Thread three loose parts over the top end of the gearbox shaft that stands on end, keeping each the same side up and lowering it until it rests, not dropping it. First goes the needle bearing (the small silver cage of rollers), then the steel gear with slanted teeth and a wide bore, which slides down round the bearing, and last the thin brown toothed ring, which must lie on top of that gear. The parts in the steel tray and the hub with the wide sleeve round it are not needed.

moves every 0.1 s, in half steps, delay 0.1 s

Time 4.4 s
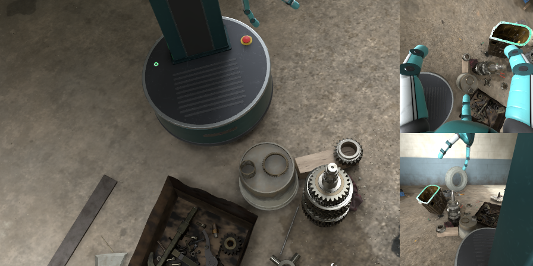C564 R504778474562577487480500402148t500416653i573542653m427542653e414732507

hold
R501500482502506498500
R503500456509514495500
R504500434514520490500
R502500417516526488500
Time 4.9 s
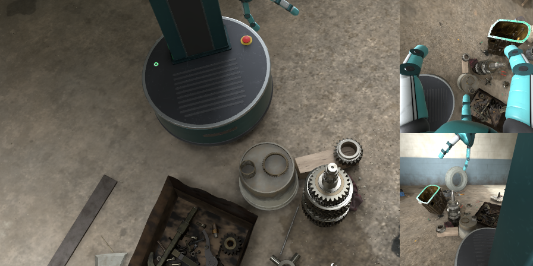C564 R504777466564575486471507404148t500416653i573542653m427542653e419733507

R499500413518530489500
R494500416518532489500
R489500422518532487500
R485498425518532487500
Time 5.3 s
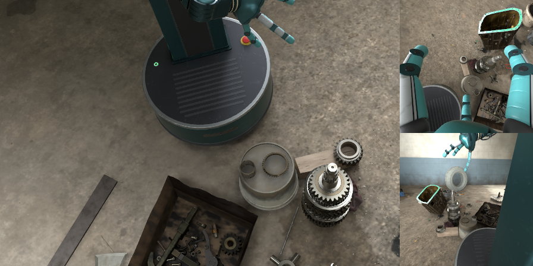C564 R504777450567572482454521414148t500416653i573542653m427542653e426734504

R480498428518532489500
R477498436518532489500
R472498441516532486500
R468496445516532486500
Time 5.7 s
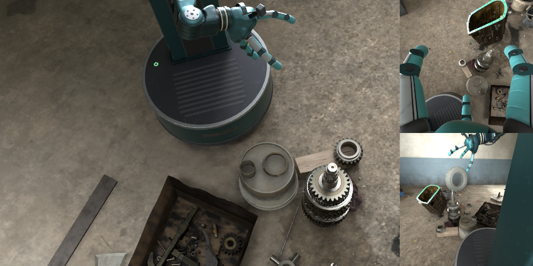C564 R499777435569568476439537430148t500416653i573542653m427542653e431735500

R465496450518532489500
R460496456518532489500
R458496459518532487500
R455496461518532487500
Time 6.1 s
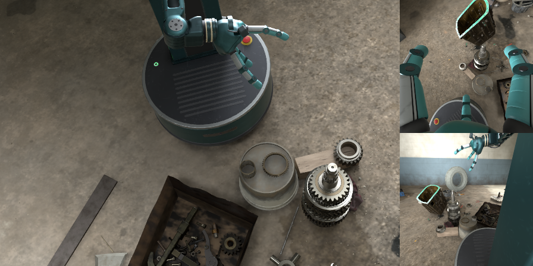C564 R490776423569565468429554455148t500416653i573542653m427542653e433735498

R455496463518530489500
R455496465518530489500
R453496463518532489500
R453494463518532487500
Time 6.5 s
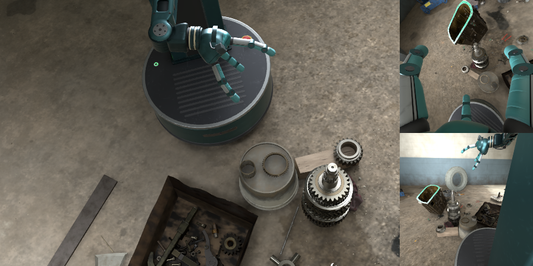C564 R480775415567563461427565480148t500416653i573542653m427542653e434735498

R455494463518532487500
R455496463518532489500
R453496463518532489500
R453494463518532487500
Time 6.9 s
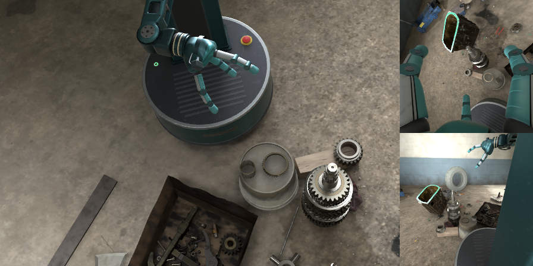C564 R469774407563562454432573507148t500416653i573542653m427542653e435735497

R453494463518532487500
R455494463518530489500
R457496463518530489500
R459496466516528490500
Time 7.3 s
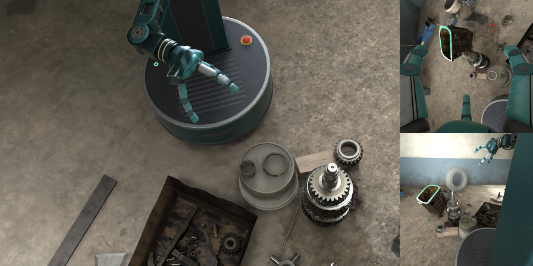C564 R461772400559563450442577528148t500416653i573542653m427542653e435735496

R464496472513524492500
R473496480511518494500
R484498487507512495500
hold
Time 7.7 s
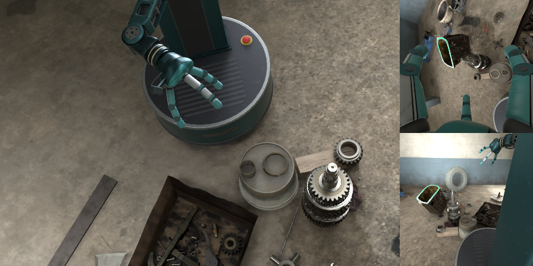C564 R453772394555564447454577545148t500416653i573542653m427542653e434735494

hold
hold
R500498500
hold
Re502510502
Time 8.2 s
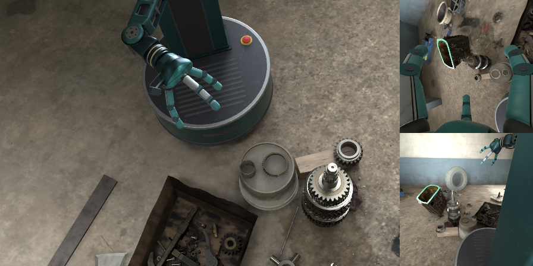C564 R453772394555564447454577545148t500416653i573542653m427542653e434735494

Re501516504
Re501520504
Re501520504
Re501524504
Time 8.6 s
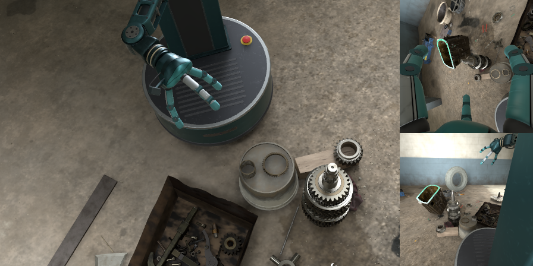C564 R453772394555564447454577545148t500416653i573542653m427542653e434739495

Re501528504
Re501534504
R500498500e502536502
Re500538502
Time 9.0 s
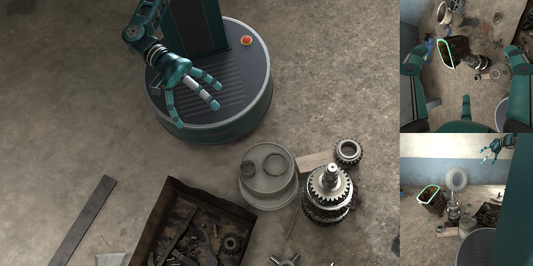C564 R453772394555564447454577545148t500416653i573542653m427542653e435746495

Re500540500
Re500542500
Re498542498
Re499542496
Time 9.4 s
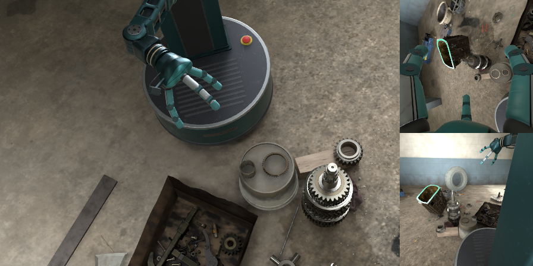C564 R453772394555564447454577545148t500416653i573542653m427542653e435755495

Re499542494
Re497542493
Re497542491
Re498542490
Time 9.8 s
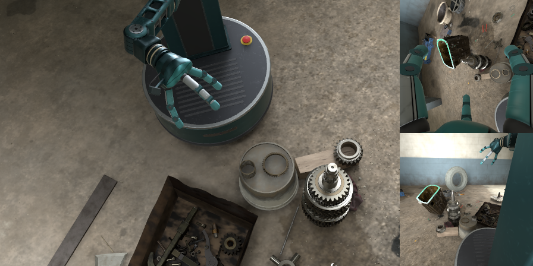C564 R453771394555564447454577545148t500416653i573542653m427542653e434762494

Re496542489
Re496542487
Re496542485
Re494542483
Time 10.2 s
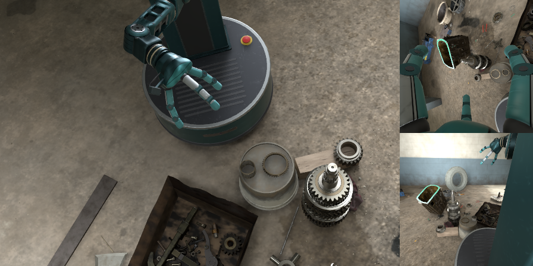C564 R453771394555564447454577545148t500416653i573542653m427542653e433773491

Re494542483
Re495542481
R502500498e494536483
Re496528485
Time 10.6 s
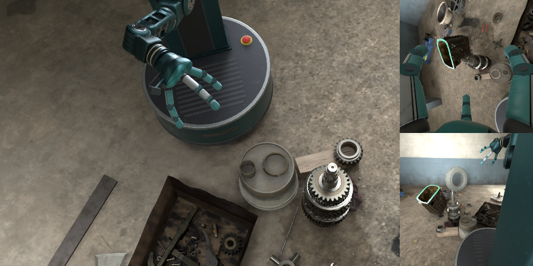C564 R453771394555564446454577545148t500416653i573542653m427542653e432780488

R500502500e496522487
Re497518491
hold
Re499508496
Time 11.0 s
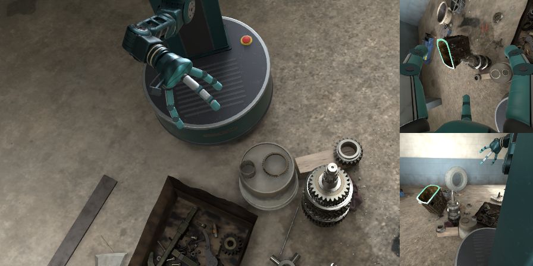C564 R453772394555564447454577545148t500416653i573542653m427542653e431785485

hold
hold
hold
hold
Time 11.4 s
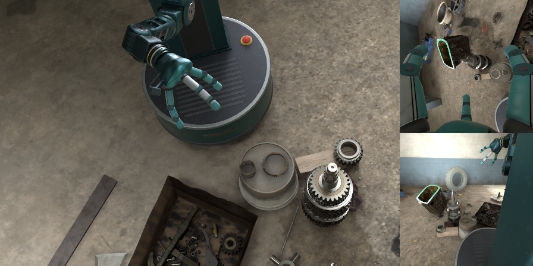C564 R453772394555564447454577545148t500416653i573542653m427542653e431786484

R500502500
R500506500e500508500
R500514500e500516500
R500520500e500522500
R500524500e500526500
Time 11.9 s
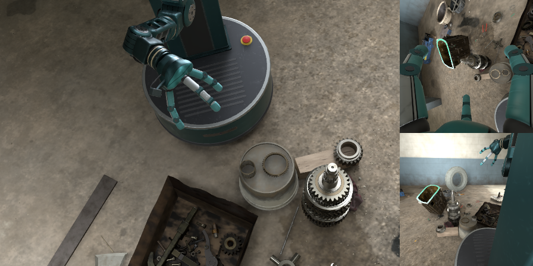C564 R453774394555564447454577545148t500416653i573542653m427542653e431787484

R500532500e500532500
R500538500e500538500
R500544500e502542502
R500550500e501542504
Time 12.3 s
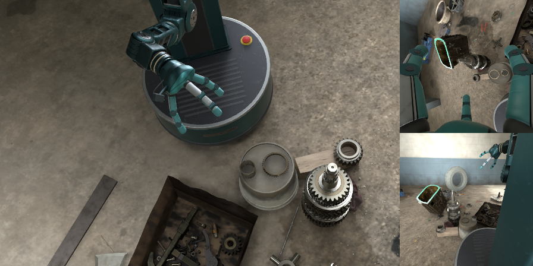C564 R453781394555564447454577545148t500416653i573542653m427542653e431794484

R500550500e501542504
R500546500e502542502
R500544500e502542502
R500542500e500542500
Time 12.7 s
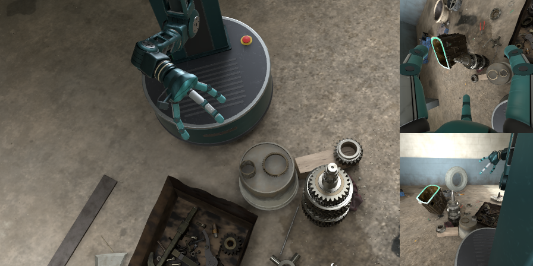C564 R453793394555564447454577545148t500416653i573542653m427542653e431805485

R500540500e500542500
R500540500e500542500
R500542500e500542502
R500542500e500542500
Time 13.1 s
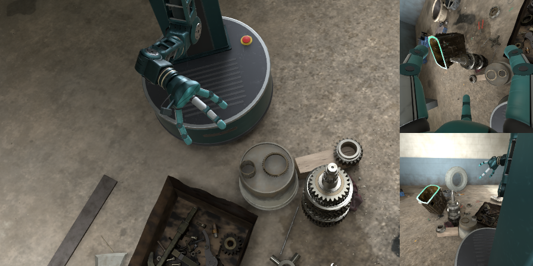C564 R453801394555564447454577545148t500416653i573542653m427542653e431812485

R500542500e500542500
R500540500e500542500
R500540500e500542500
R500542500e500542500
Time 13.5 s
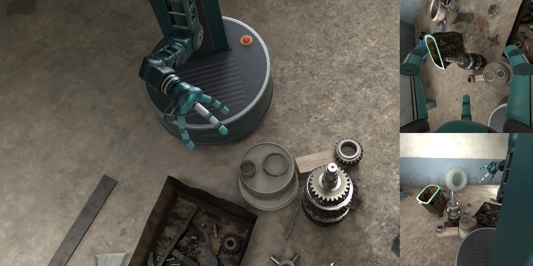C564 R453810394555564447454577545148t500416653i573542653m427542653e431821485

R500542500e500542500
R500540500e500542500
R500540500e500542500
R500544500e500542502
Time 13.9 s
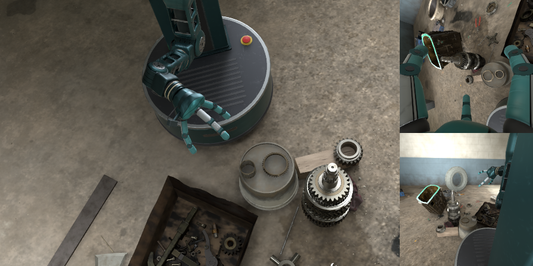C564 R453818394555564447454577545148t500416653i573542653m427542653e431830485

R500544500e500542502
R500542500e500542500
R500538500e500542498
R500538500e500542498
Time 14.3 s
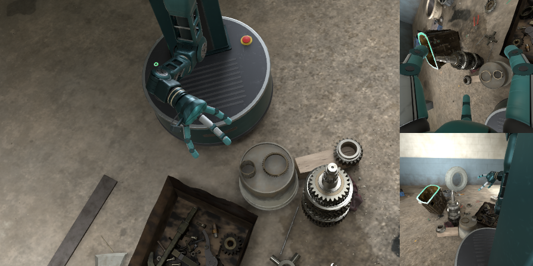C564 R453829394555564447454577545148t500416653i573542653m427542653e431841485

R500542500e500542500
R500542500e500542500
R500544500e500542502
R500542500e500542500
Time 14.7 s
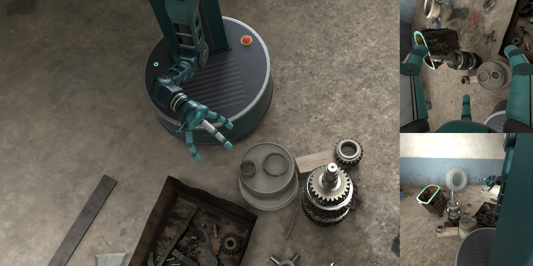C564 R453838394555564447454577545148t500416653i573542653m427542653e431850485

R500542500e500542500
R500542500e500542500
R500542500e500542500
R500542500e500542500
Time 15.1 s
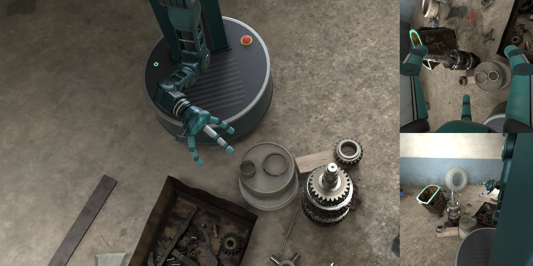C564 R453846394555564447454577545148t500416653i573542653m427542653e431857485

R500540500e500542500
R500540500e500542500
R500542500e500542500
R500540500e500542500
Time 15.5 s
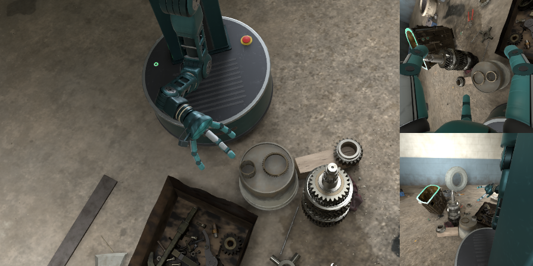C564 R453856394555564447454577545148t500416653i573542653m427542653e431868485

R500540500e500542500
R500542500e500542500
R500544500e500542500
R500540500e500542498
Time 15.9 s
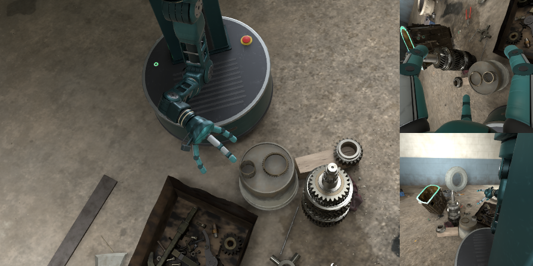C564 R453864394555564447454577545148t500416653i573542653m427542653e431875485

R500534500e499542496
R500526500e497538493
R500520500e499528496
R500514500e500516498
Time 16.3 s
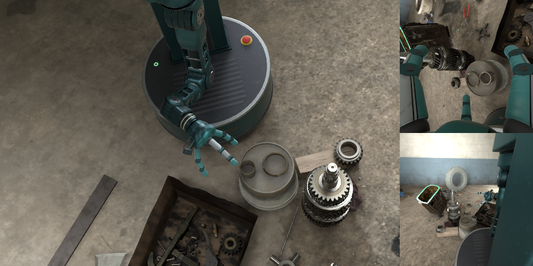C564 R453870394555564447454577545148t500416653i573542653m427542653e431884484

hold
hold
R502506500
R510526512502498502500t500506500i495497500m505497500
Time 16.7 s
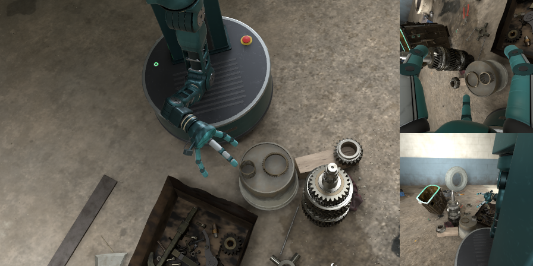C564 R453872394555564447454577545148t500416653i573542653m427542653e431886484

R523548524502494502500t500512500i490494500m510494500
R533570533502492502500t500511500i490494500m510494500
R537584538504490503500t500509500i491495500m509495500
R539590538503490505500t500506500i491495500m509495500
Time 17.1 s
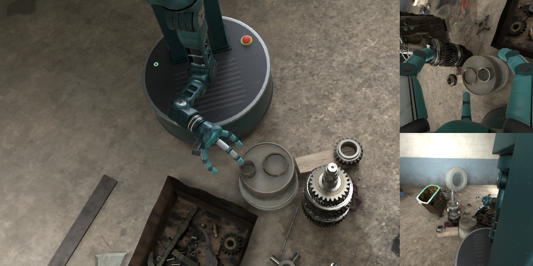C564 R460886400557566451450575544126t500429653i562536653m438536653e434886495

R540590532503490505500t500505500i491495500m509495500
R534584517t500505500i491495500m509495500
R526574502t500507500i491495500m509495500
R519556495500498500500t500508500i492495500m508495500
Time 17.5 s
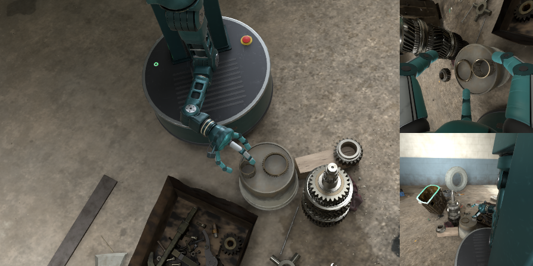C564 R466902405557568454447573542107t500435653i552530653m448530653e435885502

R513538494t500508500i496498500m504498500
R505518495t500508500i497498500m503498500
R500506498t500499500i495497500m505497500
Rt500511499i479488496m521488496
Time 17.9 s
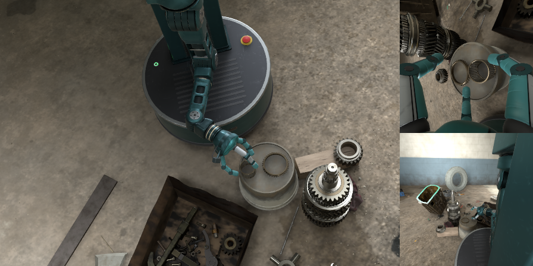C564 R469909403558568455446573542091t500445653i546527653m454527653e435885502

Rt500501500i500500499m500500499
R502500500t500503500i505503500m495503500
R507508495
R511518492
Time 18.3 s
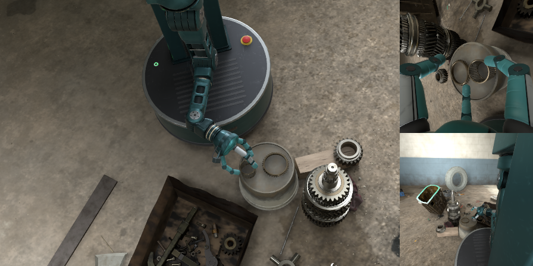C564 R469909403558568455446573542084t500447653i542525652m458525652e435885502

R509524493
R505526497
R500524500
R500518500
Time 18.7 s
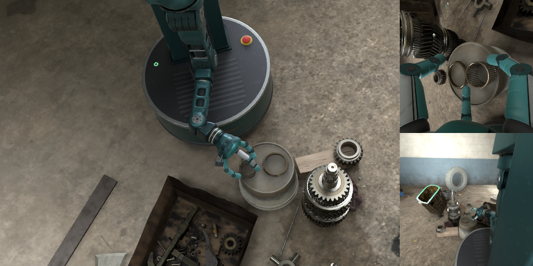C564 R471914402558568455446573542088t500447653i545526652m455526652e434886501

hold
hold
hold
Rt500484500i485491501m515491501
Rt500483500i492495504m508495504
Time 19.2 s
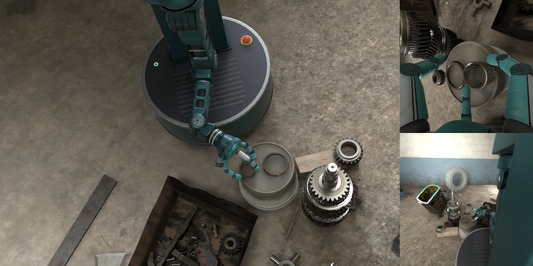C564 R471916402558568455446573542088t500447653i545526652m455526652e434886501

Rt500473496i480488496m520488496
Rt500473492i480488494m520488494
Rt500476492i480488494m520488494
Rt500483494i480488494m520488494
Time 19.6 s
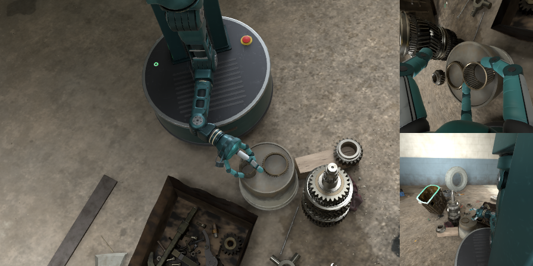C564 R470916402558568455446573542090t500419650i535520653m466520653e434886501

Rt500489496
Rt500491496
Rt500491496
Rt500492496
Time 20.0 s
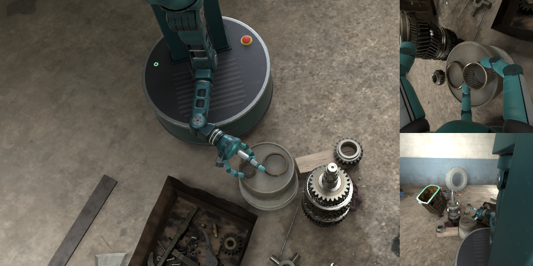C564 R471916402558568455446573542103t500400643i534520654m466520654e434886501

hold
hold
R500488500
R500472500
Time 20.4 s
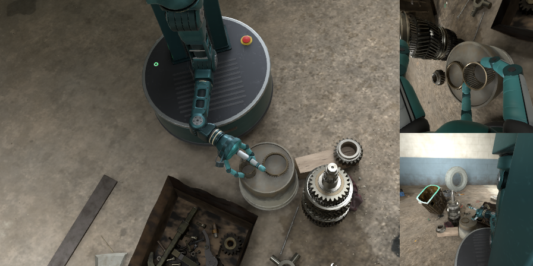C564 R471916402558568455446573542108t500392639i534520654m466520654e434886501

R504452499
R511434496500498500500
R526418488500492500500
R543410480500488500500
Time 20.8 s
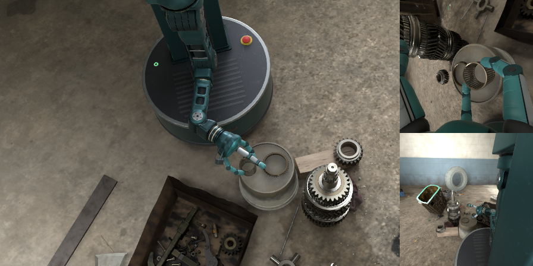C564 R472904402558568456446573541108t500392639i534520654m466520654e434886498

R557408472500486500500
R563412471500486500500
R565414469500484498500
R565412469500484498500
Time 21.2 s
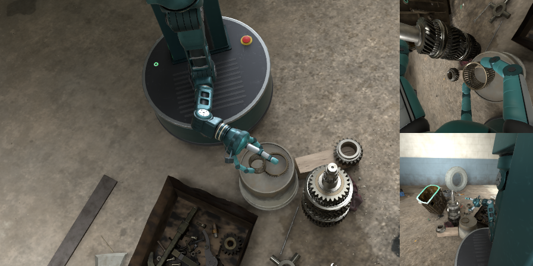C564 R485885396562569462441573536108t500392639i534520654m466520654e434886481

R565412469500484500500
R567414472498484500500
R565416471498484498500
R565414469500486498500
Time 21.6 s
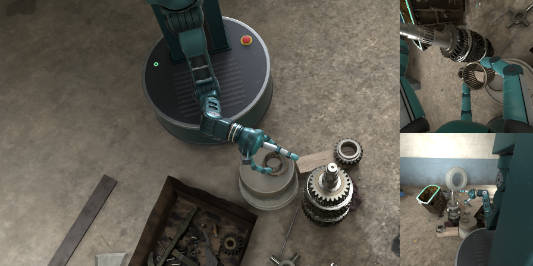C564 R497869390566569469438573529108t500392639i534520654m466520654e438882465

R565414469500486500500
R565416471500488500500
R560426477500492500500
R553436482498494500500
